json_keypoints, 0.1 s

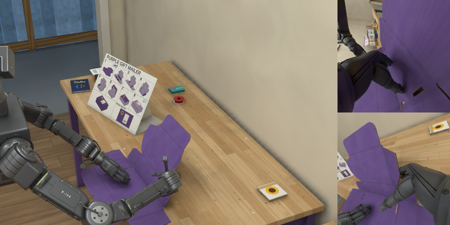R 606 -146 914, -27 86 -44, 93 10 -36, 81, tips 13 -11 103, 18 92 103, 4 90 105, -10 91 102, -24 88 86. L 491 58 790, 67 8 -73, -12 99 0, 71, tips 9 1 105, 11 -84 105, 2 -82 105, -10 -84 102, -23 -83 89. Base. Camera -15 -1617 2118, 35 79 -50, 92 -40 0
{"right": {"points": [637.6, -249.2, 966.6, 559.0, -151.4, 932.1, 652.3, -140.9, 896.0], "thumb": [12.7, -11.1, 103.0], "index": [17.8, 91.7, 103.1], "middle": [3.8, 89.6, 105.0], "ring": [-10.4, 90.5, 102.1], "little": [-23.7, 88.0, 85.6]}, "left": {"points": [409.8, 48.6, 878.6, 485.5, 103.2, 790.3, 496.1, 12.4, 790.6], "thumb": [8.9, 0.8, 105.2], "index": [11.5, -84.5, 104.5], "middle": [2.4, -82.1, 105.2], "ring": [-10.2, -83.6, 101.9], "little": [-23.3, -82.7, 88.6]}, "base": [0.0, 0.0, 0.000]}

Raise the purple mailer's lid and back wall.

{"right": {"points": [650.0, -257.8, 930.7, 571.8, -158.5, 899.5, 661.7, -152.9, 854.7], "thumb": [12.6, -11.3, 103.2], "index": [17.8, 90.7, 103.1], "middle": [3.6, 89.3, 104.9], "little": [-23.7, 88.3, 86.0]}, "left": {"points": [413.4, 47.1, 869.5, 487.3, 105.3, 781.8, 499.0, 13.4, 779.6], "thumb": [12.9, 1.8, 105.2], "index": [17.4, -82.9, 105.5], "middle": [3.4, -82.4, 105.3], "ring": [-10.2, -83.4, 101.9], "little": [-23.6, -83.6, 87.6]}, "base": [0.1, -0.1, 0.000]}
